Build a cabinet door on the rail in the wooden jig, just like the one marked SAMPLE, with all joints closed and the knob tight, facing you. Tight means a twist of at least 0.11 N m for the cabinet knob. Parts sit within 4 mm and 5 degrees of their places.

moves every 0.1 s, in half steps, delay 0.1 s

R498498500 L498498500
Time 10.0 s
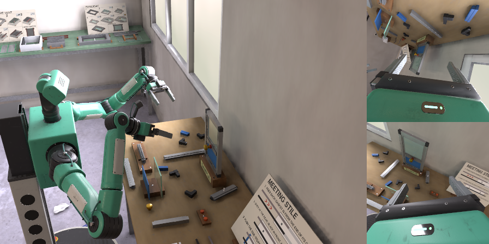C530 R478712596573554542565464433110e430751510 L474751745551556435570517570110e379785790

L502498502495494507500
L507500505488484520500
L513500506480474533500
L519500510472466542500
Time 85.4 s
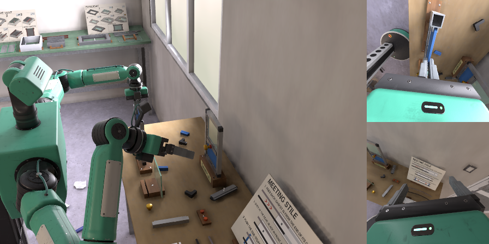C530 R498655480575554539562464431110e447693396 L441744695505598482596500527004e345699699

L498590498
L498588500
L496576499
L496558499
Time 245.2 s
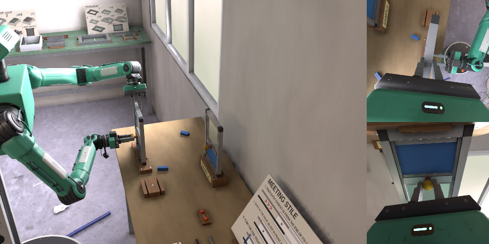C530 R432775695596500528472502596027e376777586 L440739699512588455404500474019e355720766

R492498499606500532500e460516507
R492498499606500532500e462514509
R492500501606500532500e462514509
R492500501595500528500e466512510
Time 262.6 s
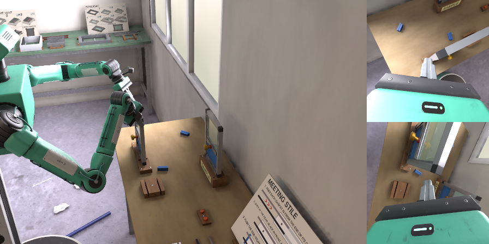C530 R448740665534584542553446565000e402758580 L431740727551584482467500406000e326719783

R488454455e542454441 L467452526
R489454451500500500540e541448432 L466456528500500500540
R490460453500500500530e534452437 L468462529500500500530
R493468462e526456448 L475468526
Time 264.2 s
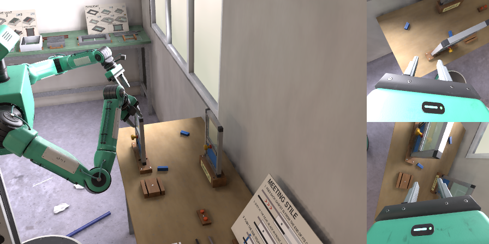C530 R445727652534584541553446566050e413744562 L421727736551584482467500406050e316712788

hold
hold
hold
hold
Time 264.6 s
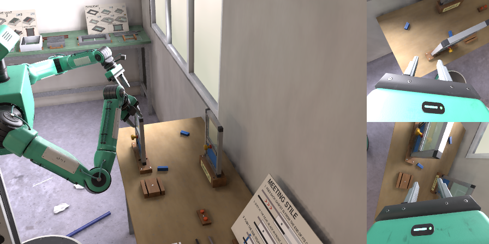C530 R445727652534584541553446566050e413744562 L421727736551584482467500406050e316712788

done
